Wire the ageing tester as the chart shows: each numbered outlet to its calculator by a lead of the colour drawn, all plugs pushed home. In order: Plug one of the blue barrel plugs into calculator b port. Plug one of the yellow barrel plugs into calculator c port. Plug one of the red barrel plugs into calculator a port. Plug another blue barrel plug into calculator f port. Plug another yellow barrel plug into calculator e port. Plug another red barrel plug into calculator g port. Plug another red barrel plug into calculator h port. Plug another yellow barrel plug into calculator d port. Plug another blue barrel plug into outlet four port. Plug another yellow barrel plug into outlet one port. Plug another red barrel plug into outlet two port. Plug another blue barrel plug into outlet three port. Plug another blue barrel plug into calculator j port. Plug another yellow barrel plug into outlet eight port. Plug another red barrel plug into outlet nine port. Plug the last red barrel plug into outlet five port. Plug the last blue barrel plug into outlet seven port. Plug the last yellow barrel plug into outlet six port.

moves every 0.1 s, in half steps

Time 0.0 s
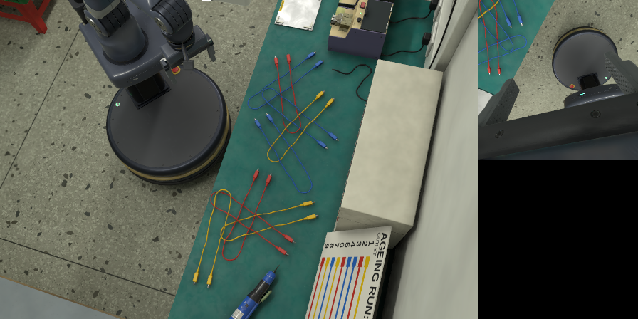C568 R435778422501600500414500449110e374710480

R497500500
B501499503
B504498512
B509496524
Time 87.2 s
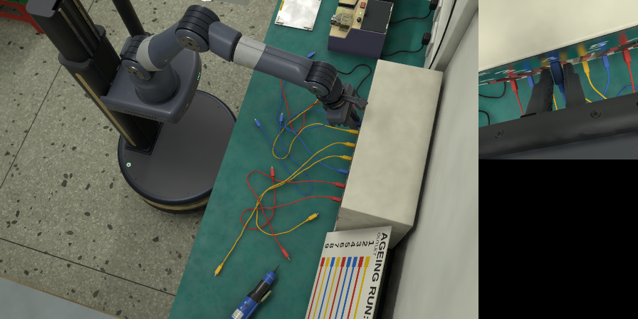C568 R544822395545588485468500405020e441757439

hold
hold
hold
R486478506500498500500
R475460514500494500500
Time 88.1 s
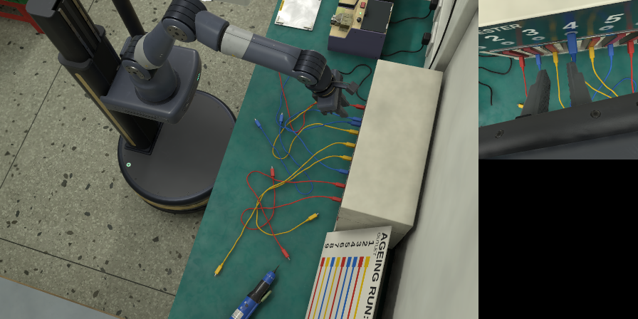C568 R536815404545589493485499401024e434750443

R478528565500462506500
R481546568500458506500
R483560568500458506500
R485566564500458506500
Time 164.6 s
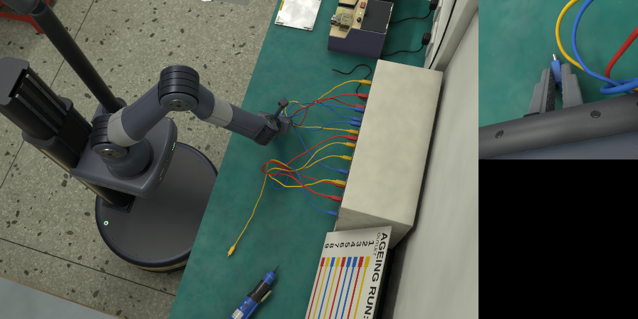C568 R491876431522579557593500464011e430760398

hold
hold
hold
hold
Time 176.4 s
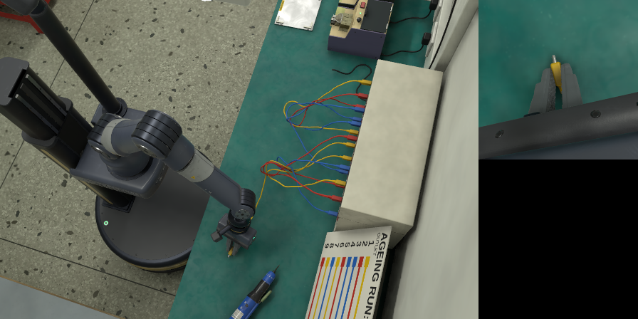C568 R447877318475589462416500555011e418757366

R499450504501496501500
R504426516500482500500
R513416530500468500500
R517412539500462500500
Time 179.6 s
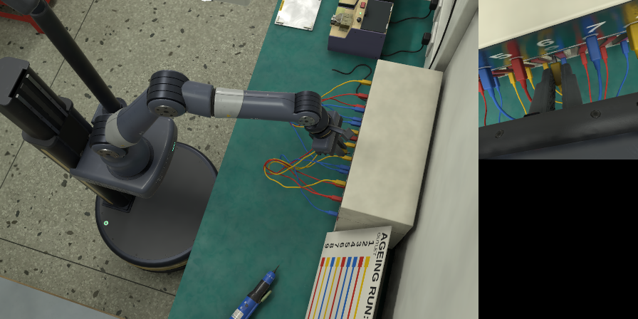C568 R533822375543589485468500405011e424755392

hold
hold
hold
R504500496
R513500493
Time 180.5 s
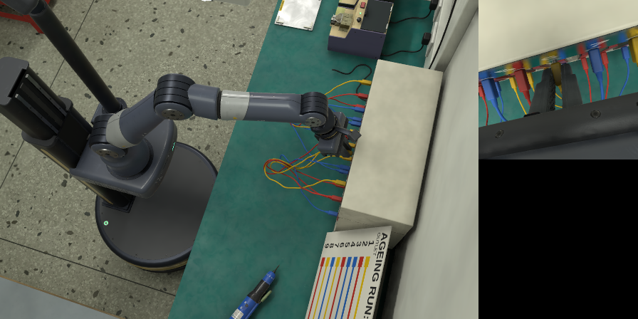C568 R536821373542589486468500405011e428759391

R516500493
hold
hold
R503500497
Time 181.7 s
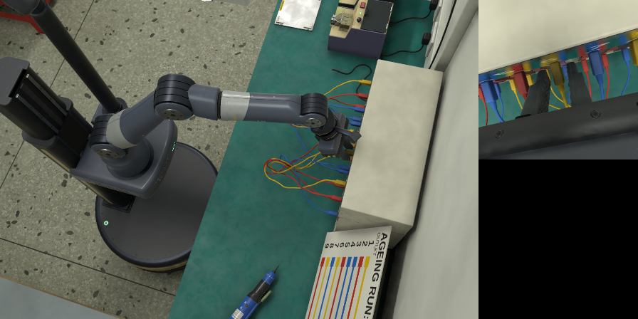C568 R537822373543589485468500405024e428759391

hold
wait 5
R486476506
R473456513
R466458520
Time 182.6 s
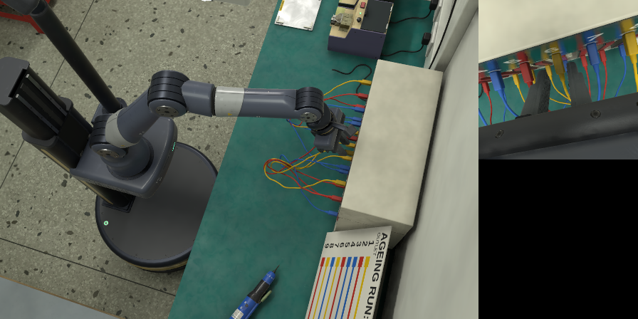C568 R533816375544589485468500405024e425756392

R462476527500500500536
R449484537
R434488547
R421494551
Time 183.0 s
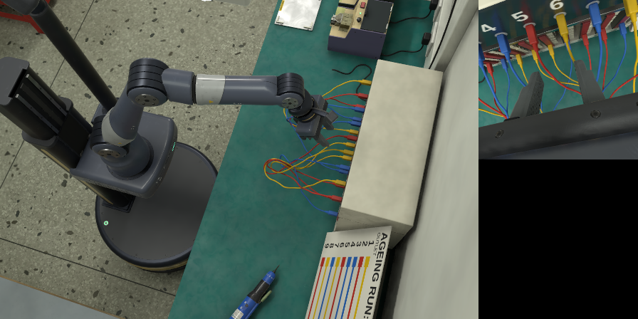C568 R521813384544589485468500405046e414747396

R420500550
R420502550
R423502547
R434500539
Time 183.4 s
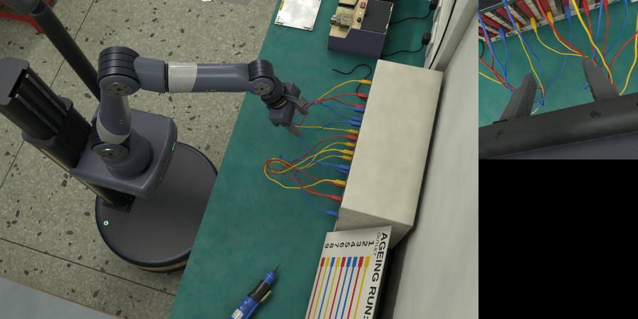C568 R504814395544589485468500405060e399739400

R449500529
R473500516
hold
hold
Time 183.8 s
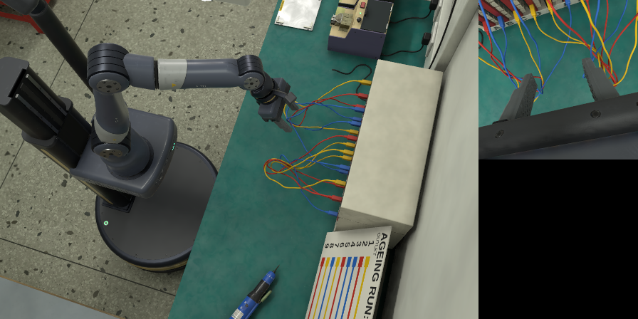C568 R499814398543589485468500405060e393737401

hold
hold
hold
R499500499
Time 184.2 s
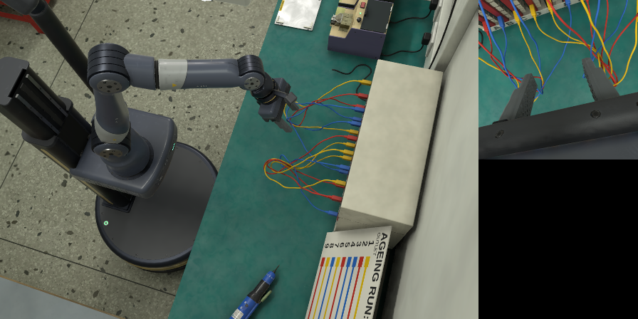C568 R499814398543589485468500405060e394737401

hold
hold
hold
hold
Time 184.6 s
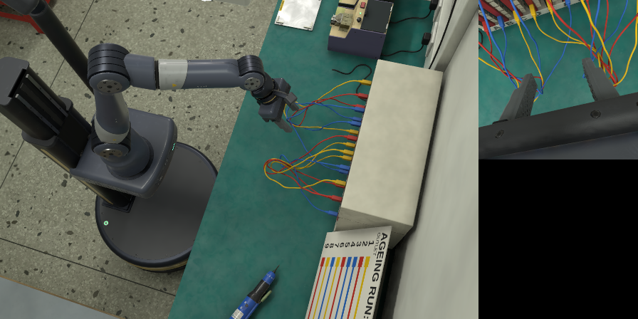C568 R499814398543589485468500405060e394737401

done
